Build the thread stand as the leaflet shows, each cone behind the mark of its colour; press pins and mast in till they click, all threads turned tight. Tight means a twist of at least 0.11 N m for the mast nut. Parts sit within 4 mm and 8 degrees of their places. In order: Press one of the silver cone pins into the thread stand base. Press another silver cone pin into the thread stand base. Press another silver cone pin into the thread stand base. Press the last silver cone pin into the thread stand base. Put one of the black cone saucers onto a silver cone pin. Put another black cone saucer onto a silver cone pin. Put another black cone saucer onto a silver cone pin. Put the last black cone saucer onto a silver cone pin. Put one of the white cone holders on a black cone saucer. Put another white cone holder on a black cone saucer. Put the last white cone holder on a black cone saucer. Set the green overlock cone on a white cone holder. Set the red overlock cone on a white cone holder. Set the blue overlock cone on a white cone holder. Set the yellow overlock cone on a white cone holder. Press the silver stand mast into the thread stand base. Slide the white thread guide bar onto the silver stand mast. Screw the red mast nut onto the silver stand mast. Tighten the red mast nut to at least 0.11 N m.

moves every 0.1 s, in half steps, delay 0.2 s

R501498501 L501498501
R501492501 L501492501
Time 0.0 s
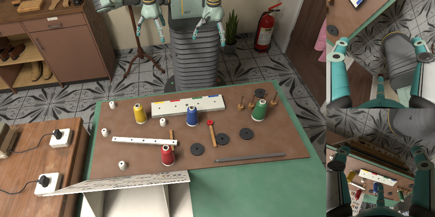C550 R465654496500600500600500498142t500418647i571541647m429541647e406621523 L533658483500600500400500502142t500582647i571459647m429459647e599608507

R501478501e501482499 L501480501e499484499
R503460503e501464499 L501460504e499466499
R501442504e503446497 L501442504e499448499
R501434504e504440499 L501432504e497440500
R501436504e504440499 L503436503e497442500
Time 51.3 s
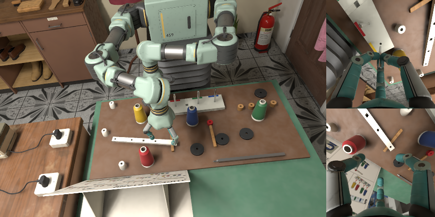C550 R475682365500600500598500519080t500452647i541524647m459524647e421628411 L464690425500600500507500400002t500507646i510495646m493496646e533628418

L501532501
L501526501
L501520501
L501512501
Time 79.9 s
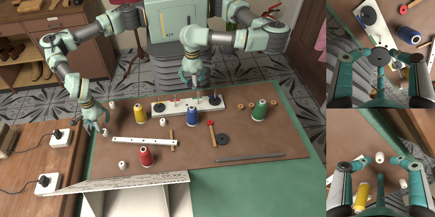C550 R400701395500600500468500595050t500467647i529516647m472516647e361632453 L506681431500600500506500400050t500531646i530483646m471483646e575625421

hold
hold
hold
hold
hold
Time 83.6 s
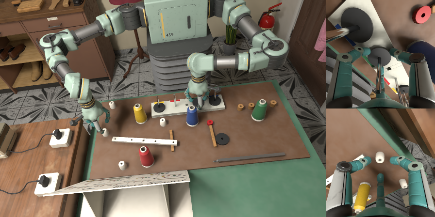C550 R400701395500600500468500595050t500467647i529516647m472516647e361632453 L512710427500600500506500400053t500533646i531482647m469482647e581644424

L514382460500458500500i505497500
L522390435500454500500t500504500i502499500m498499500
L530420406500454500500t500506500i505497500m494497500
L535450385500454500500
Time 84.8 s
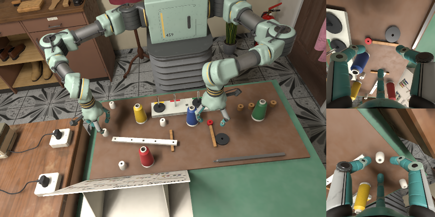C550 R400701395500600500468500595050t500467647i529516647m472516647e361632453 L523691385500600501568501427080t500548646i541476647m458476647e582631424

L506530486497498500500
hold
L500498503
hold
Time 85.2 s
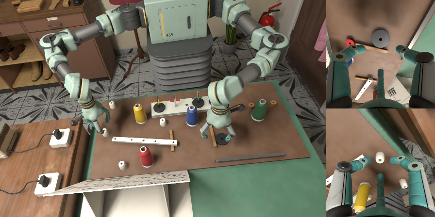C550 R400701395500600500468500595050t500467647i529516647m472516647e361632453 L526701375500600501575500434080t500548646i541476647m458476647e579637422

hold
hold
hold
L500514503
L500530503
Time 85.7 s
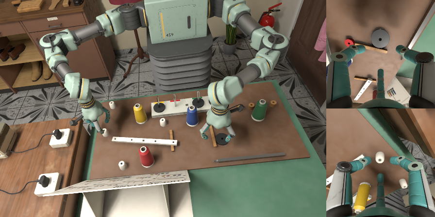C550 R400701395500600500468500595050t500467647i529516647m472516647e361632453 L526701375500600500575500434080t500548646i541476647m458476647e579637422

L501544501
L501548501
L503546503
L503542503
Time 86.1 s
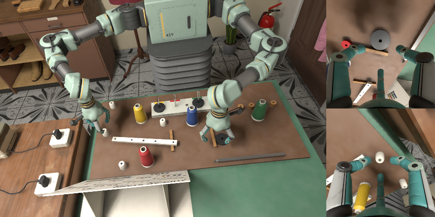C550 R400701395500600500468500595050t500467647i529516647m472516647e361632453 L526706375500600500575500434080t500548646i541476647m458476647e578640422

L503530503
L500522503
L500512503
hold
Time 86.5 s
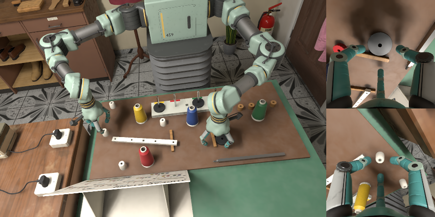C550 R400701395500600500468500595050t500467647i529516647m472516647e361632453 L526713375500600500575500434080t500548646i541476647m458476647e578645423

hold
L503498500
L506496494
L511496486
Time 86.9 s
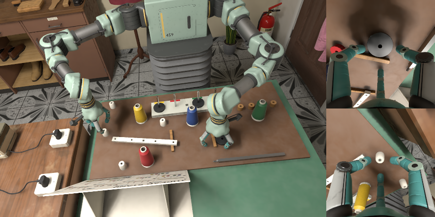C550 R400701395500600500468500595050t500467647i529516647m472516647e361632453 L526715375500600500575500434080t500548646i541476647m458476647e578646423

L513496479
L515498476
L515498476
L515498476
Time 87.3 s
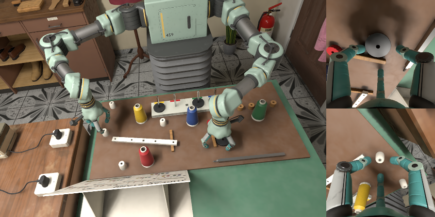C550 R400701395500600500468500595050t500467647i529516647m472516647e361632453 L527715373500600500575500434080t500548646i542476647m458476647e577646423

hold
L507494493
L503480500500498500500
L503464503500492500500
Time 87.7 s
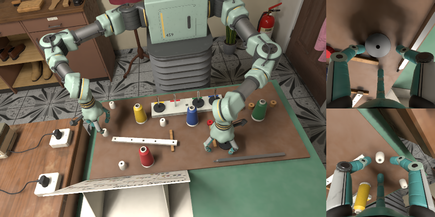C550 R400701395500600500468500595050t500467647i529516647m472516647e361632453 L529715369500600500575500434080t500548646i542476647m458476647e575646422

L504454504500476500500
L510454510500456500500
L520458514500438500500
L528460520500432500500
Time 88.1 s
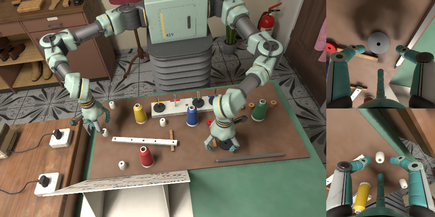C550 R400701395500600500468500595050t500467647i529516647m472516647e361632453 L529710369500600500580500440080t500548646i542476647m458476647e575643422

L533466521500440500500
L531476522500456500500
L521486515500474500500
L510494507
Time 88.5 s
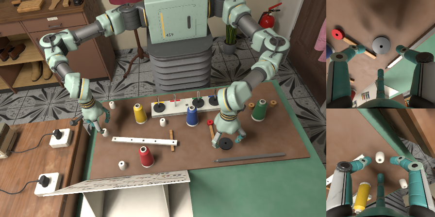C550 R400701395500600500468500595050t500467647i529516647m472516647e361632453 L534703371500600500596500472080t500548646i542476647m458476647e581641423

hold
hold
hold
hold
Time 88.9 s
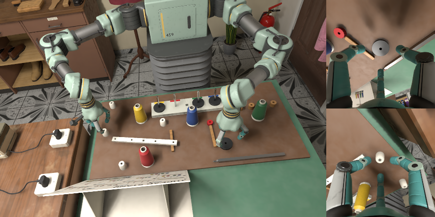C550 R400701395500600500468500595050t500467647i529516647m472516647e361632453 L535703372500600500598500480080t500548646i542476647m458476647e583640424

hold
L503520503t500495500i496502500m504502500
L503544503
L503562503t500495500i496502500m504502500
L503562503t500498500
L501548504t500495499i493504499m507504499
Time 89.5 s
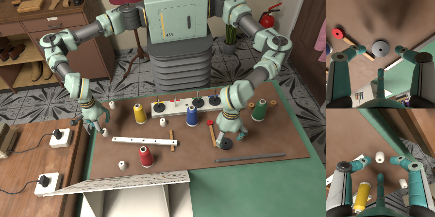C550 R400701395500600500468500595050t500467647i529516647m472516647e361632453 L535706372500600500598500480074t500544646i539477647m461477647e583642424

L501534504t500498500i498501500m502501500
Lt500495499i494504499m506504499
Lt500501501i502499501m499499501
Lm498499501
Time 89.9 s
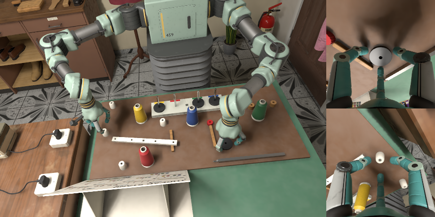C550 R400701395500600500468500595050t500467647i529516647m472516647e361632453 L535715372500600500598500480064t500540646i534480646m466480646e582648425

hold
Lt500501500m497498501
Li504498501
Lm496498501
Lt500495500i498501501m502502501
Li496502500m504502500
Lt500495500i496503500m504503500
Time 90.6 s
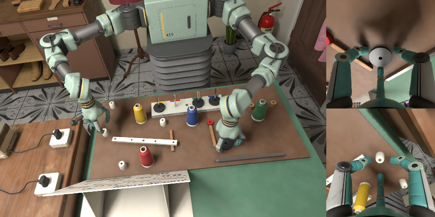C550 R400701395500600500468500595050t500467647i529516647m472516647e361632453 L535715372500600500598500480064t500541647i534480647m466480646e582648425

Lt500495500i495503500m505503500
L503500503t500495500i495503500m505503500
Lt500495500i495502500m505503500
Lt500495500i494503500m505503500
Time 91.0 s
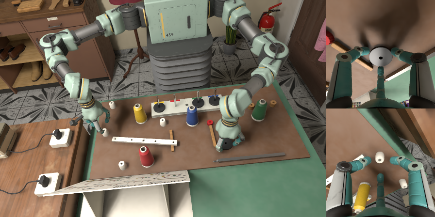C550 R400701395500600500468500595050t500467647i529516647m472516647e361632453 L535715372500600500598500480057t500535647i532482647m468482647e582648425

L503502503t500498499i496502499m504502499
Lt500495498i492504497m508505497
Lt500492497i488507495m513507495
L503498503500500500500i488507496m513507496
L503478506500506500500t500492497
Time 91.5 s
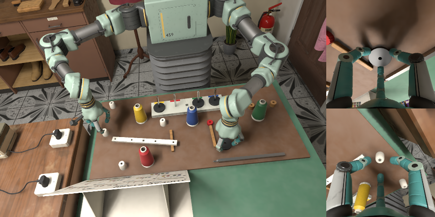C550 R400701395500600500468500595050t500467647i529516647m472516647e361632453 L535715372500600500598500480051t500531647i530483647m469482647e582648425

L501454507500514500500
L492418514500530500500
L478394526500542500500i489505497
L459386541500552500500
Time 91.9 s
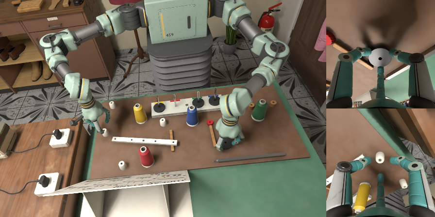C550 R400701395500600500468500595050t500467647i529516647m472516647e361632453 L535713373500600500597500477050t500531646i529484646m470483646e583647425

L444392557500556500500
L430410571500558500500
L421426583500560500500
L413442588501560501500
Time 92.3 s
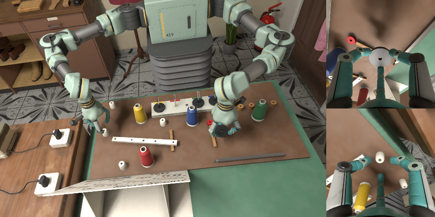C550 R400701395500600500468500595050t500467647i529516647m472516647e361632453 L530695378500600499588500452050t500531646i529484646m470483646e584635424

L409454593503558500500
L406466595503558500500
L405474597500558500500
L403482598500558500500
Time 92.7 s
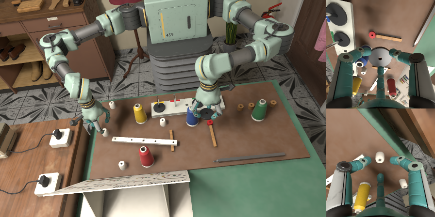C550 R400701395500600500468500595050t500467647i529516647m472516647e361632453 L515685392500600500566500425050t500531646i529484646m470483646e579627423

L403486598501558501500
L403492598501558501500e415504481
L406496598501556501500
L412502593500544500500
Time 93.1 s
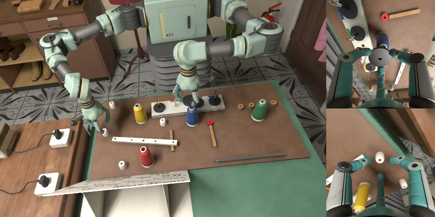C550 R400701395500600500468500595050t500467647i529516647m472516647e361632453 L499681409500600499536499407050t500531646i529484646m470483646e568623420

L420504584500530500500
L438504563501516501500
L459502544
L482500521
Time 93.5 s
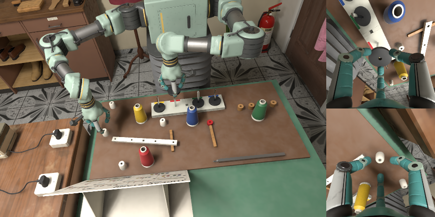C550 R400701395500600500468500595050t500467647i529516647m472516647e361632453 L483681424500600500509500400050t500531646i529484646m470483646e552624417

hold
hold
hold
hold
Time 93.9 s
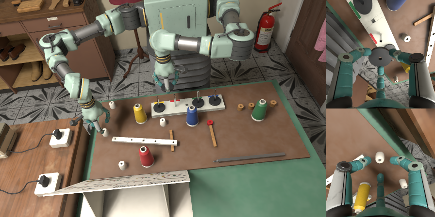C550 R400701395500600500468500595050t500467647i529516647m472516647e361632453 L477682430500600500506500400050t500531646i529484646m470483646e547625417

hold
hold
Lt500492498i488505496m512508496
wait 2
L516502496
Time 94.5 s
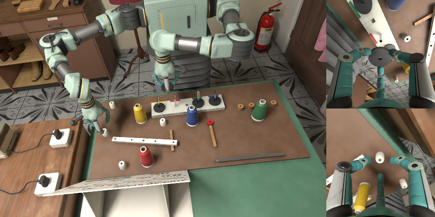C550 R400701395500600500468500595050t500467647i529516647m472516647e361632453 L477682430500600501506501400050t500531646i529484646m470483646e547625417

L530504487
L541508481
L539508483
L527512490
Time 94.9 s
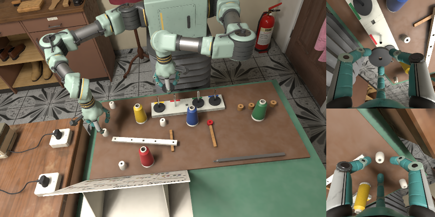C550 R400701395500600500468500595050t500467647i529516647m472516647e361632453 L479683429500600501506501400050t500531646i528483646m469484646e549625417

L513514496i490506497m513506496
L503518500
L501520501
L503520503
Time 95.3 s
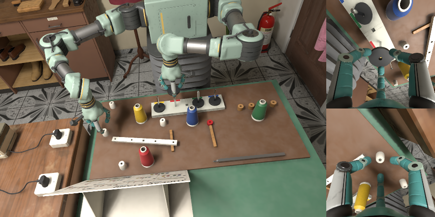C550 R400701395500600500468500595050t500467647i529516647m472516647e361632453 L484685426500600501506501400050t500531646i528484646m469484646e554627417

L503520503
L503518503
L501516501
L501510501
